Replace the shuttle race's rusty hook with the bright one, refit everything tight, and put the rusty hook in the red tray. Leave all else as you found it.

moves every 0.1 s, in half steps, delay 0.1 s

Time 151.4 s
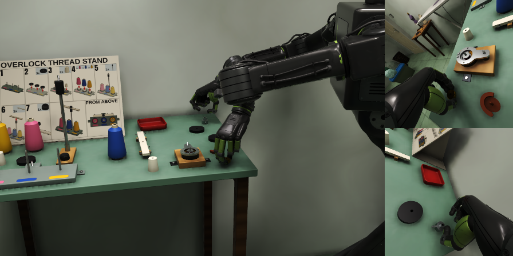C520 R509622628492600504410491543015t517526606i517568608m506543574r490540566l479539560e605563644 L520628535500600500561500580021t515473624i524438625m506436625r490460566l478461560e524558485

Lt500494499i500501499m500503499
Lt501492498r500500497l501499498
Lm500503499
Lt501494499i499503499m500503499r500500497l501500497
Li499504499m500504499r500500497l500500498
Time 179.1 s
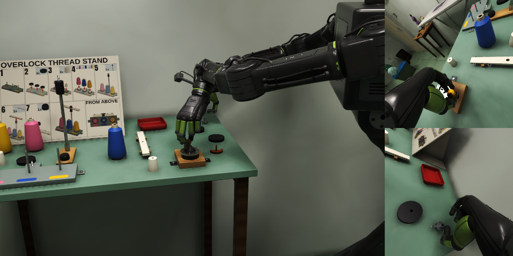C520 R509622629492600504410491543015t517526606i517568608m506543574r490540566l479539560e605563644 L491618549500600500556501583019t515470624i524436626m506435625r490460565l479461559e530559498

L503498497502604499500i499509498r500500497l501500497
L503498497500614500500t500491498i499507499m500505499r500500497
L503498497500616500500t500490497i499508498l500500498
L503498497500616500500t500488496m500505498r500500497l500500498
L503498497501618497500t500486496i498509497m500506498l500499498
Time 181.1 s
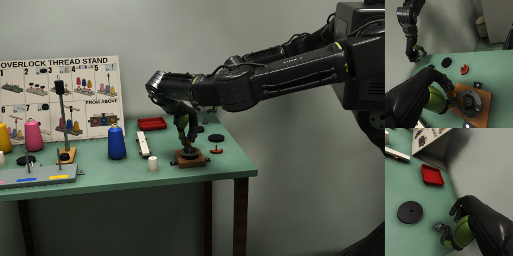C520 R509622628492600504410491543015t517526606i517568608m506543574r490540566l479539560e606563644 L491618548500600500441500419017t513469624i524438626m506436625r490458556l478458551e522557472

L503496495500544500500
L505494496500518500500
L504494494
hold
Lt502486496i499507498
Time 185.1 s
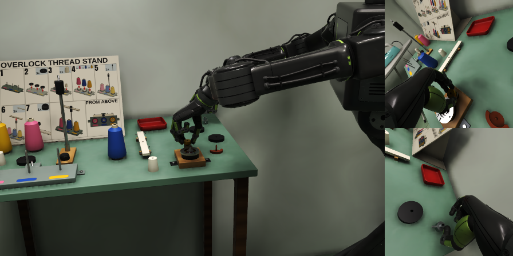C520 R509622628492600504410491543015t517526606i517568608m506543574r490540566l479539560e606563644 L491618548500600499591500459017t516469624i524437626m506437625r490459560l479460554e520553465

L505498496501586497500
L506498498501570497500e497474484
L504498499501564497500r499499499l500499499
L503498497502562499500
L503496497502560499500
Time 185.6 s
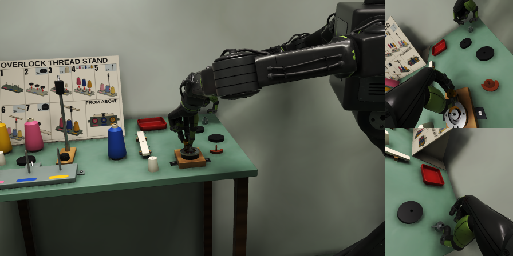C520 R509622628492600504410491543015t517526606i517568608m506543574r490540566l479539560e606563644 L491618548500600499540499408017t515468624i524437626m506435625r490458557l478459552e519546456

L503496497501560497500m500510496r500499499l500500499
L504494499501562497500
L504494499501570497500e509552539
L503494497501580497500
L503494497502582499500
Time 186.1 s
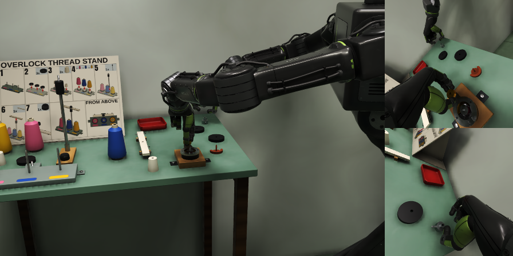C520 R509622628492600504410491543015t517526606i517568608m506543574r490540566l479539560e606563644 L491618548500600499481499402017t515469624i524438626m507435625r490457556l478458551e520554460

L503494497502574499500
L503496497502566499500
L503496495500564500500
L503494495500550500500
L503494495500524500500
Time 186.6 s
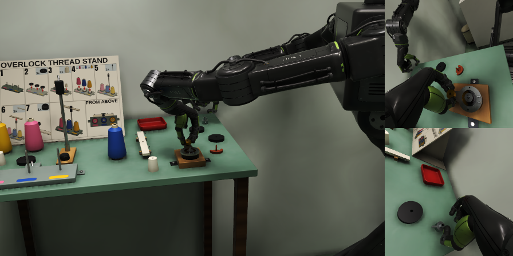C520 R509622628492600504410491543015t517526606i517568608m506543574r490540566l479539560e606563644 L491618548500600500426500433017t514469624i524438625m507436625r490457556l478458551e523556482

hold
hold
Lt502488497i499506498m499507497
L503496497500496500500t501496499i500502499m500503499
L503496497498476501500t500501500i500499500m500499500
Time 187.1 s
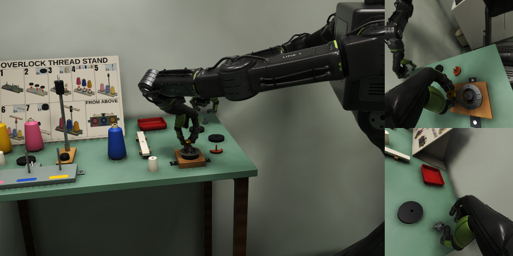C520 R509622628492600504410491543015t517526606i517568608m506543574r490540566l479539560e606563644 L491618548501600500422500437017t514469624i524438625m506436625r490457556l478458551e525555488

L505496496498452501500t500503500i500497500m501497500e483506415
L505494496500440500500t500503500i500497500m500497500
L503496497502434499500
L502500499500426500500t500501500e493492420
L504500501500420500500i499498500r500502502l500501501
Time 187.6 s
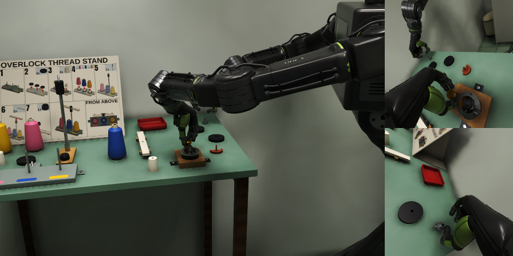C520 R509622628492600504410491543015t517526606i517568608m506543574r490540566l479539560e605563644 L491618547500600500461500408024t514473624i525435625m506432626r490457556l478458551e521556469

L504498501500422500500e493466446
L504498499500430500500t501500500r500502503l500501501
L501498497500436500500r500501505l501501505
L502498499500438500500r500500505l501501504e498478488
L502498499500438500500r500501503e501500496
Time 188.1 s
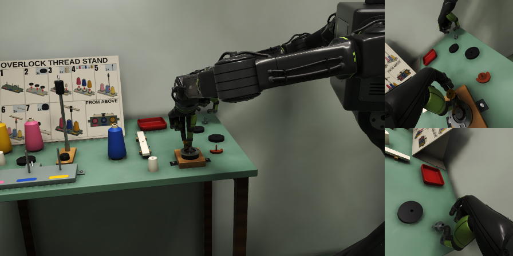C520 R509622628492600504410491543015t517526606i517568608m506543574r490540566l479539560e606563644 L491618548499600499525500403025t515473624i524433625m506432626r490460561l478460554e519547456

L501500497500436500500m500501500r500500502l500500502
L501498497500434500500r500500502
L502498499500432500500l500500502
L500498500500414500500
L500498500501396502500m500501499
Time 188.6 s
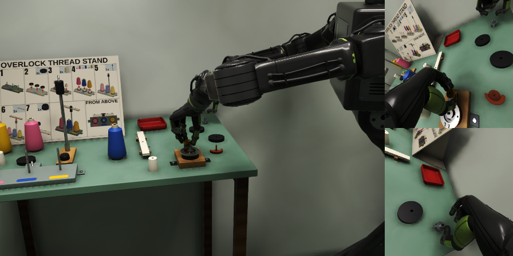C520 R509622628492600504410491543015t517526606i517568608m506543574r490540566l479539560e606563644 L492618548501600499576499435026t515473624i524433625m506432626r490460564l478460558e520550457

L500496500501386502500e507528586
L500496500498382501500
L500498500498382501500t500501500l501500501
L502498499498382501500t500496500i500505500m500504500r500500502l501501502e531520614
L502498499498384501500
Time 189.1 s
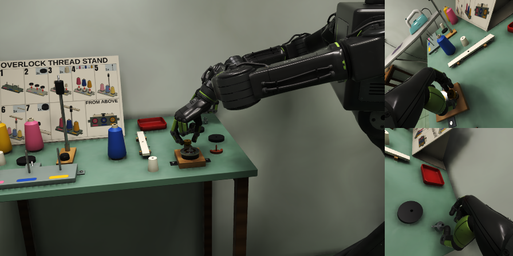C520 R509622628492600504410491543015t517526606i517568608m506543574r490540566l479539560e605563644 L491618549500600500594500535025t515473624i524433625m506433625r490460565l479461559e523558478

L503498497499390498500t500496500i500505500m500504500r500500501l500500501e540498609
L505500496499426498500t501500500i500501500m500501500
L503498497500474500500t501495499i499503499m500503499r500500499l500500499
L503498497500532500500t502488497i499507498m500506498r500500497l500500497e486492475
L503498497500580500500t502484495i498509497m499508497l501500497
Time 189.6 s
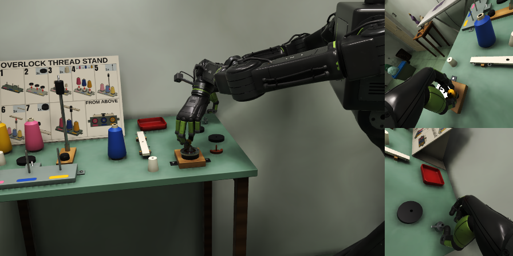C520 R509622628492600504410491543015t517526606i517568608m506543574r490540566l479539560e605563644 L491618549500600500556500583019t515470624i524437626m506436625r490460566l479461559e530559498

L503498497500606500500t501488496i499508497m499506497r500500497
L503498497500614500500t500487496r500500497l501499497
L503498497502618499500t499486495i499509497m500506497r500500497
L503498497502618499500r500500497l500500498e479474397
L503498497502616499500r500500497l500500498
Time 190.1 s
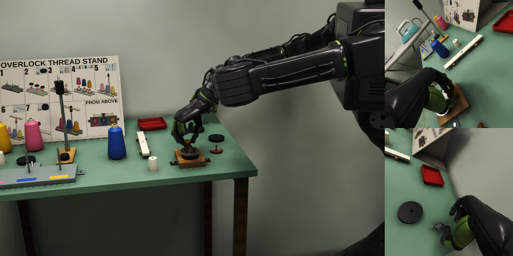C520 R509622628492600504410491543015t517526606i517568608m506543574r490540566l479539560e605563644 L491618548500600500600500497016t516468624i524437625m506437624r490460561l479460555e521555475

L503496497502616499500t500487496l500500498e493470420
L503496497502602499500
L503496497502582499500r500499498l500499498
L503498497501570497500
L503498497501566497500
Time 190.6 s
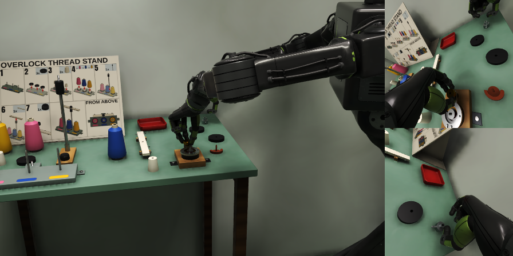C520 R509622628492600504410491543015t517526606i517568608m506543574r490540566l479539560e606563644 L491618548500600499559499419016t515467623i525437625m506435625r490460557l479460552e519548457

L504496499502562499500m500508497r499499499l500499499
L504496499502560499500
L502494499502560499500
L502494499502564499500r500498500
L504494499504572499500e507548542
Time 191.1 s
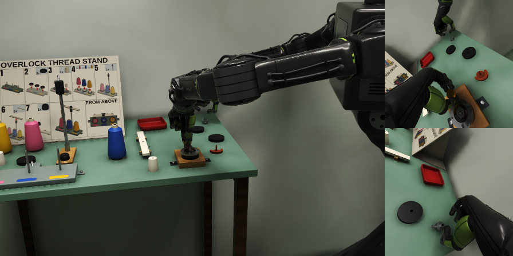C520 R509622628492600504410491543015t517526606i517568608m506543574r490540566l479539560e606563644 L491618548499600499506499400016t514468623i524437625m506436625r490459556l478458551e520549457

L503494497503580497500
L503494497502580499500
L503494497502574499500
L503494497500566500500
L503496497501562502500
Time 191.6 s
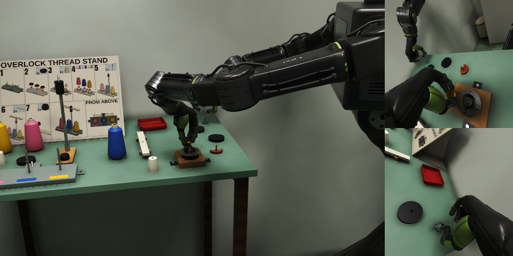C520 R509622628492600504410491543015t517526606i517568608m506543574r490540566l479539560e606563644 L491618548500600500441500419016t514468623i524438625m506436625r490457556l478458551e522556473

L503494497500544500500
L504494494500520500500
L504494494
Lt503485496i498507498r500500499
Lt503487496i498506498m500506498
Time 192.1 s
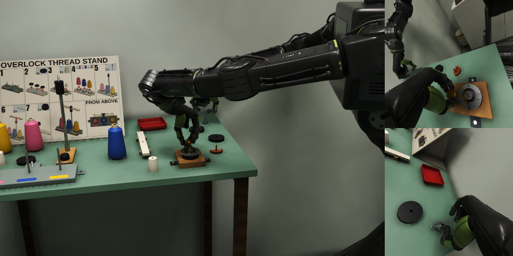C520 R509622628492600504410491543015t517526606i517568608m506543574r490540566l479539560e606563644 L491618548500600501422501438016t514469624i524438625m506436625r490457556l478458551e524555487

Lt501494498i499503499m500503499
Lt500501500i501500500m500499500r500500501
L503494497498482501500t500502500i501498500m500498500
L503496497498458501500t500502500m500498500
L503496495500442500500i500498500e481506411
L503498497500436500500
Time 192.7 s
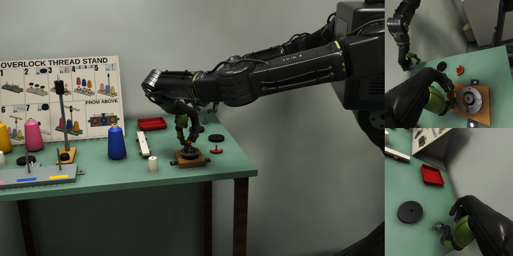C520 R509622628492600504410491543015t517526606i517568608m506543574r490540566l479539560e606563644 L491618548500600500436500423022t513472624i524436625m506434625r490457557l478458551e523556480

L502498499498428501500e491492421
L502498499498420501500m500501499
L502498499500418500500e493470441
L502498499502428499500
L502498499502436499500m500501500
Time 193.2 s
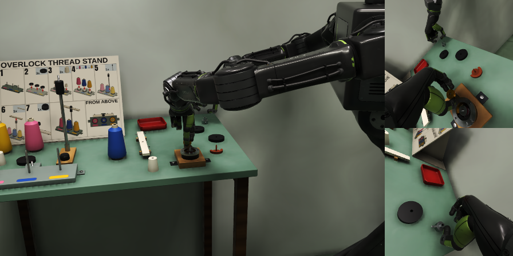C520 R509622628492600504410491543015t517526606i517568608m506543574r490540566l479539560e606563644 L491618548499600499499499400023t513472624i524435625m506433625r490457557l478458551e520552459

L504500499499438498500
L504500499499438498500e499494496
L504498499500436500500e506530492
L501498497501432502500e511556496
L499496496501426502500e513562513
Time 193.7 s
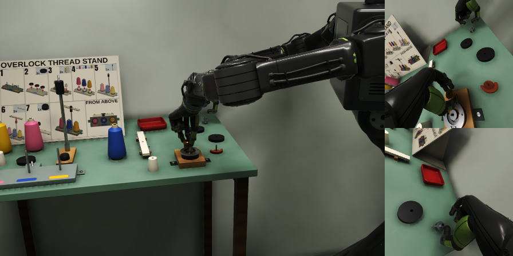C520 R509622628492600504410491543015t517526606i517568608m506543574r490540566l479539560e606563644 L492618548500600500553499415023t513472624i524435625m506432625r490457557l478458551e520549455

L499498498500412500500m500503499
L500498500500398500500
L498498501499390503500m500503499
L500498500499388503500e513520597
L502498499498388501500e516506606
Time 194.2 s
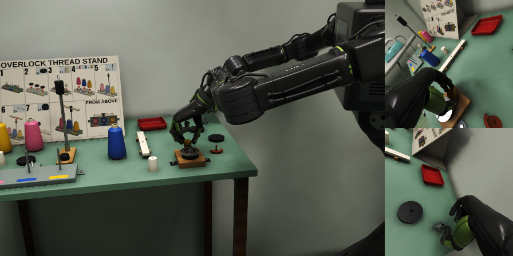C520 R509622628492600504410491543015t517526606i517568608m506543574r490540566l479539560e605563644 L491618548500600500599500488022t513472624i525435625m506434624r490457557l478458551e523562466

L502498499498388501500e522498611
L502500499497388499500m500499500e525482610
L502498499499392498500t502497501i499504500m501498501r500503509l501503509e529474606
L501496497498404501500i499499500e532470597
L501496497500416500500t502496500
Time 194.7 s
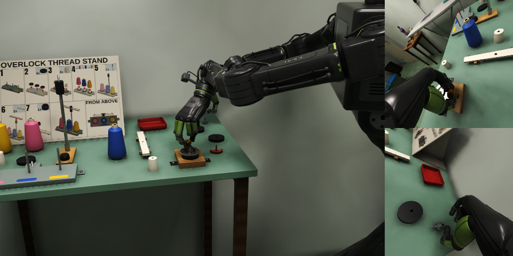C520 R509622628492600504410491543015t517526606i517568608m506543574r490540566l479539560e605563644 L491618549500600500563500578021t514471624i524436625m506434625r490460562l479461555e528560493

L501496497500436500500i499502500m500501500
L503498495500468500500t501489497i499507499m500505499r500499499l500499499
L501498496500508500500t502482494i499511497m499509497r500500497l501500497
L501498496500548500500t502480493i499512497m499509497r500500497l501500497e473500456
L503498495501574502500t502482494m500507497r500500497l501500497
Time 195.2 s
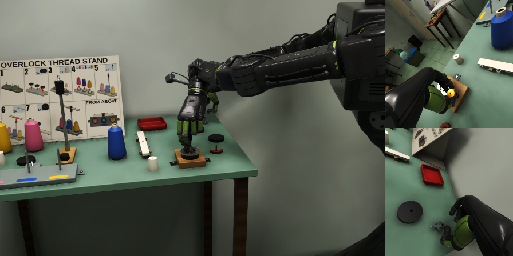C520 R509622628492600504410491543015t517526606i517568608m506543574r490540566l479539560e605563644 L491618549501600500538500592017t515468624i524436625m506436625r490460564l479461557e534558505

L503498495500590500500t502485495i498509497m500505498r500500497
L501498497500604500500t502483494i498510497m500506498r500500497l500500498
L501498497500614500500t502480493i498511496r500500497l500500498
L503498497502618499500m500507497l500500498
L503498495502616499500i498512496r500499498l500499498e476474396
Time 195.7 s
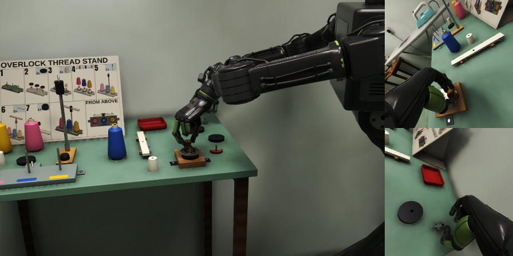C520 R509622628492600504410491543015t517526606i517568608m506543574r490540566l479539560e605563644 L492618549500600499597500525016t515468624i524437625m506437625r490460559l479461554e523556482

L503498497502616499500r500499498
L503498497502612499500e491472416
L503498497502600499500
L503498497501590497500r499499499l500499499
L504498499501578497500e498474480
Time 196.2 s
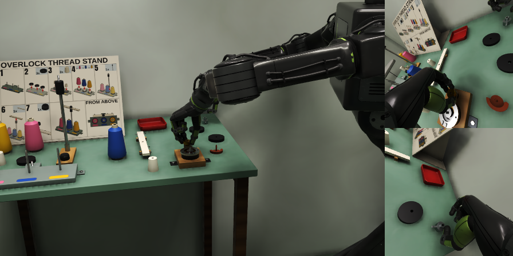C520 R509622628492600504410491543015t517526606i517568608m506543574r490540566l479539560e605563644 L491618548500600499574500433016t516467624i524436625m506436624r490459557l479460552e519549459

L504498499502566499500
L506498498502562499500t500481493i498513496r500498499l500499499
L506498498502560499500
L506496500502560499500
L506496500502562499500e508552516
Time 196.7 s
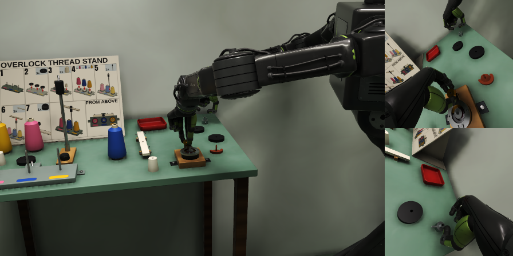C520 R509622628492600504410491543015t517526606i517568608m506543574r490540566l479539560e606563644 L491618548499600499523499403016t517467624i524436626m505436624r490457556l478458551e519546456

L506494500504564499500t498482494i498514496e512566523
L506494500502570499500e514564544
L506494498502584499500e512546576
L506494498501594497500
L508494497501566497500t496482493i498515495
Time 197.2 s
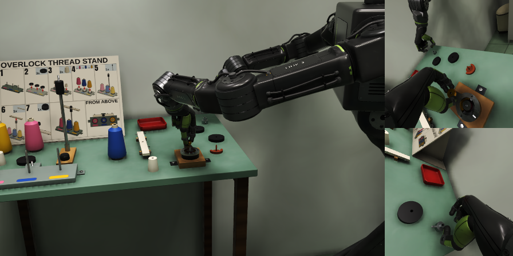C520 R509622628492600504410491543015t517526606i517568608m506543574r490540566l479539560e606563644 L490618548499600500459500409016t517467624i524436626m505436625r490457556l478458550e522559465

L508494497502526499500
hold
Li497511496
Lt499484495i498509497m501506498
Lt500494498i499503499m500503499
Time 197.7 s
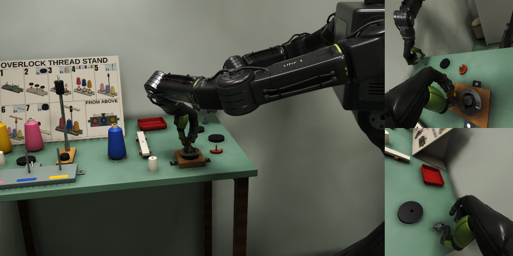C520 R509622628492600504410491543015t517526606i517568608m506543574r490540566l479539560e606563644 L491618547500600501441500419016t514468624i524438625m505436625r490457556l478458550e523559474

L504494499499498498500t501501500i501499500m500499500
L504496499497464499500t500503500i500497500m500498500
L504496499498426501500t500504500i500495500m500496500
L503496497500412500500t500503500m500496500
L504498499502418499500t500503500i500496500m500498500r500501501l500501501
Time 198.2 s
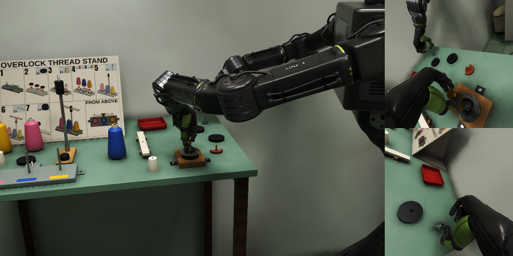C520 R509622628492600504410491543015t517526606i517568608m506543574r490540566l479539560e606563644 L491618547499600499473499404024t515472624i524434625m505432625r490457556l478458550e522560466

L503500501499422498500r500501502l501503503
L503498503499424498500t500502500m501500500r500502506l500501504e501496472
L503498501500426500500i499500500r500501504l500501503e511526482
L504498499500424500500r500501507l501501505e522560497
L501498497500412500500l501501504e533578517
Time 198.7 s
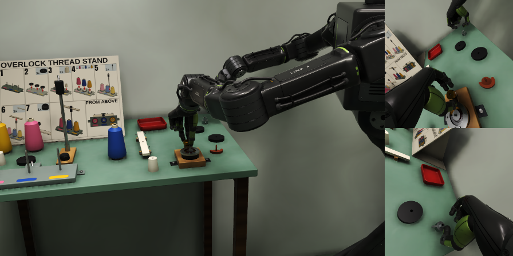C520 R509622628492600504410491543015t517526606i517568608m506543574r490540566l479539560e606563644 L492618548500600499541499409029t515475624i524431625m506431625r490459561l478460555e523561454

L497496499501404502500r500501503l501500504
L497496499501432502500r500500502
L499496498501470502500r500500501
hold
hold
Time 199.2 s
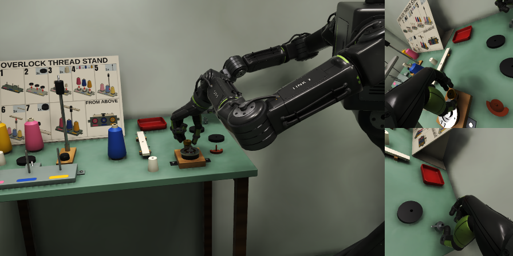C520 R509622629492600504410491543015t517526606i517568608m506543574r490540566l479539560e605563644 L491618548500600501583501444029t515475624i524431625m506431625r490460566l479461559e528574459

hold
hold
L502500499t500495500i500505500m500504500
L502502499
L502502499500502500500i500505500m500504500
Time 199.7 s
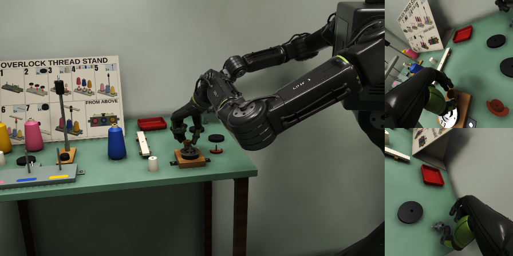C520 R509622628492600504410491543015t517526606i517568608m506543574r490540566l479539560e605563644 L491618548500600500583500444024t515473624i524434625m506433625r490460566l479461559e528574459

Lt500496500i500505500m500499500
Lt500501500i500505500m500499500
L503498497500508500500t501496499i500502499m500503499
L503498497500542500500t502486495i499507497m500508497r500500497l500500498
L501498497500576500500t502485495
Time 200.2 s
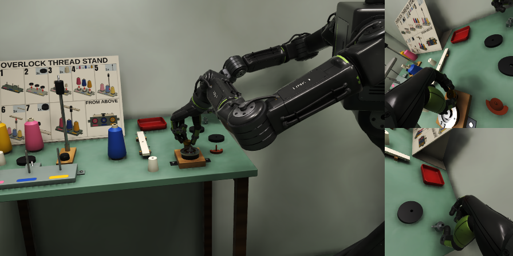C520 R509622628492600504410491543015t517526606i517568608m506543574r490540566l479539560e605563644 L492618548500600500579500438019t515470624i524437626m506434625r490460566l479461559e528574459

L501498496500584500500t501484495i498508497m500509497r500500497l501500497
L501496497502582499500t499483494i498509497m500509497r500500497e484466495
L501496497502580499500t496480493i498511496m500510496r500500497l501499498
L501496497502580499500t495478492i499513496m500511496r500500497l500500498
L503496497503582501500t494477491r500500497l500500498
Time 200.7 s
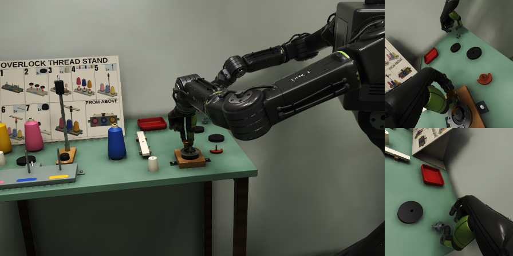C520 R509622628492600504410491543015t517526606i517568608m506543574r490540566l479539560e606563644 L491618548500600499517499401015t521467623i523438625m506437624r490460561l479460555e525566456

L501496496503588501500t493477491l500500498e493486561
L496496495503588501500t492478491i498507497m499512495r500499497l500499498
L495494497503560501500
Lt490481491i499505498m500513494l500499498
hold
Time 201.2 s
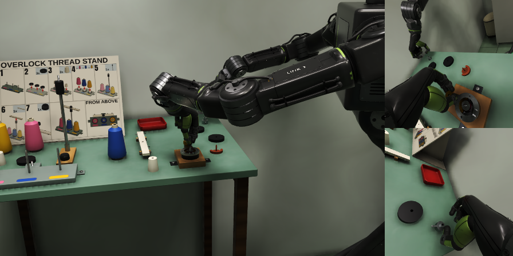C520 R509622628492600504410491543015t517526606i517568608m506543574r490540566l479539560e605563644 L492619547501600500453501412008t522463623i523443624m505437624r490459557l479460552e524564470

Lt488482492r499499499l500499499
Lt493486495i499504499m500511496
Lt496495498i499501499m500504498r500499500
L496494499499498503500t500501500i500499500m499499500r501501501l500501500
L496496501498466501500t499503500i500497500m499497500
L496496501498428501500t498504500i500495500m500495500e500504435
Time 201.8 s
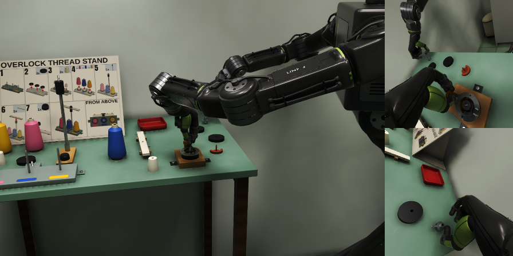C520 R509622628492600504410491543015t517526606i517568608m506543574r490540566l479539560e605563644 L492619548500600500454501411010t524464623i524442624m506436625r490458557l478459551e524563470

L499496498498412501500t494507501i500492501r499500503l500500503
L503496497500414500500t491508501i500492501m500498500r499501504l501501503
L504498501500416500500t491508501i500493501r500502504l501501506e516530465
L505498503500414500500t496503501i500498501m500500501r500500505e530566490
L502500499500408500500l500500504e532568508
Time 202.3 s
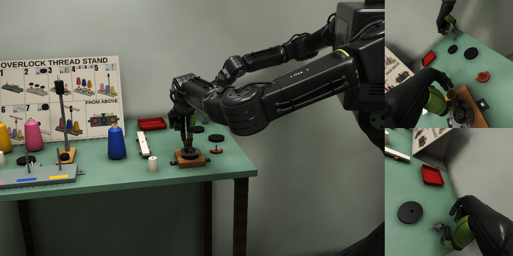C520 R509622628492600504410491543015t517526606i517568608m506543574r490540566l479539560e605563644 L491618548500600500523500403029t516475624i524431625m506431625r490460561l479460555e525566456

L501498497501404502500i500501500r500499503l500500502
L501496497501414502500r500500502
L501498497500448500500l500500501
hold
hold
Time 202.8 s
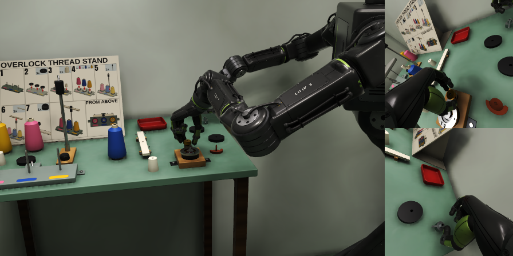C520 R509622628492600504410491543015t517526606i517568608m506543574r490540566l479539560e605563644 L492618548500600501582500443029t515475625i524431625m506431626r490460566l479461559e530578460

L501498497
hold
Lt500494500i500505500m500506500
hold
Lt500494500i500505500m500506500
Lt500497500i500505500m500501499
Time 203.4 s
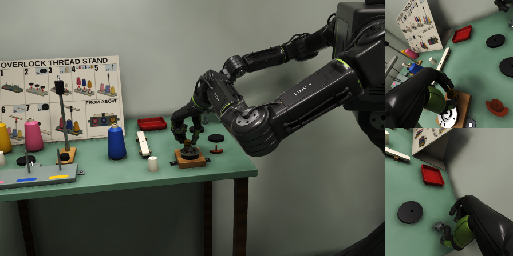C520 R509622628492600504410491543015t517526606i517568608m506543574r490540566l479539560e605563644 L492618548500600500583500444021t515471625i524435625m506435626r490460566l478461560e530578460

L504498499t500500499i500505500
Lt500496499i500501500m500503499
L503498497t501486496i499505498m500509497r500500499l501500499
Lt502478493i498509497m500512496r500500497l501500497
Lt502479493i498509496
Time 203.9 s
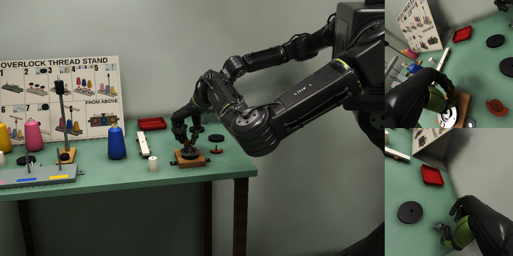C520 R509622628492600504410491543015t517526606i517568608m506543574r490540566l479539560e605563644 L492618548500600500583500444017t515469624i524438625m506436626r490460565l479461559e530578460

Lm499512495r500500497l500500497
Li498509497r500500497l500500498
L501496497500502500500r500500497l500500498
L501496497500514500500r500500497l501499498
L501496497500552500500
L501496497500584500500t500481494r500499497l500499498
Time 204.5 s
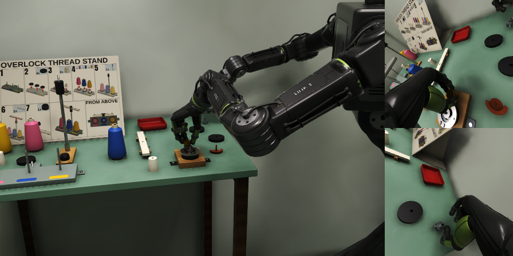C520 R509622628492600504410491543015t517526606i517568608m506543574r490540566l479539560e606563644 L492618548500600500580500440016t516468624i523438625m506436626r490460560l479460554e530577460

L503496497502592499500t499478492i499511496m500512495l500500498
L504496499503588501500t497476491i498514495m501512495l500500498e480462498
L504494501503562501500t495474489i498515494m501513494r499499499l500499499
L501494497503526501500i498512496m500514494
Lt492475489i498511496r499499499l500499499
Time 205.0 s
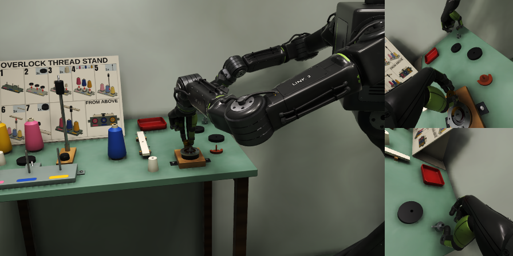C520 R509622628492600504410491543015t517526606i517568608m506543574r490540566l479539560e606563644 L491618548500600500522500402013t522467624i523440624m506437625r490459557l479459552e526569456

Lt493475489i499506498m500515494r500498499
Lt495478491i499505498m500514494r500499499
R501510497 Lt497490496i500502499m500507497
R503528497 Lt500501500i500499500m499500500r500501501l500500501
R505536496 L497496497498500501500t500502500i500498500m499498500
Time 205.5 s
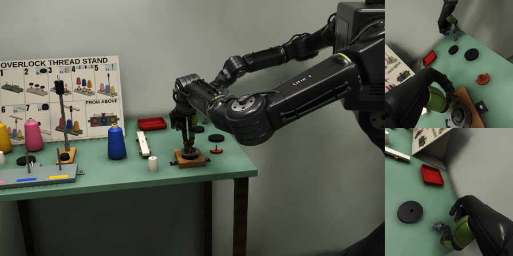C520 R509623628492600504410491543015t517526606i517568608m506543574r490540566l479539560e605563644 L492618548500600501519501402011t520466624i523443624m506437626r490458556l478458551e526570456

R503528497 L497496497t500499500i499500500m500500499
R501516497 L498482494t499501500i500499500m500499500
L495460491t499501500i500498500m500498500
L484456478500504500500t497513500i500486501m500489500r500501502l500500501
L470466459500510500500t496512500i500486501m501490500r500501506l501503503
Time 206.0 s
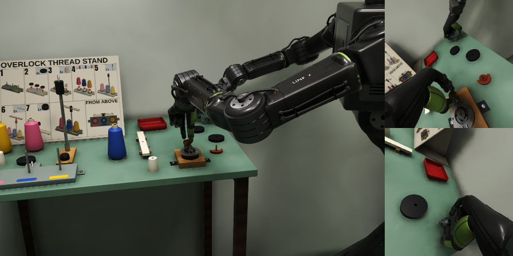C520 R509630628492600504410491543015t517526606i517568608m506543574r490540566l479539560e605566643 L491614548500600500519500402016t520469624i523441624m505434626r490459557l478458552e525568456

L452478438500518500500t496509500i500489501l500501503
L439484423500524500500l501503504
L430488416500524500500t498501500i500498500r500500502l501502503
L431488419500524500500t499501500r500500502l501501503
L444490432500520500500r500500502
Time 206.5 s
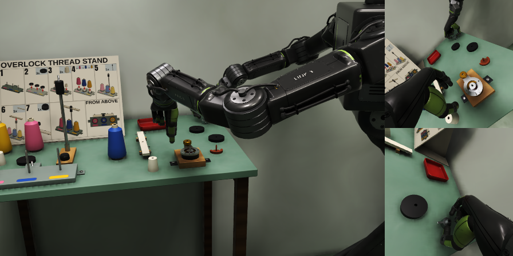C520 R509629628492600504410491543015t517526606i517568608m506543574r490540566l479539560e605566643 L477609531500600500502500400041t516481624i523426625m506425626r490460563l479462557e524563451

L462492449501516502500r500500502
L479494469501510502500l500500501
Ll500500501
hold
hold
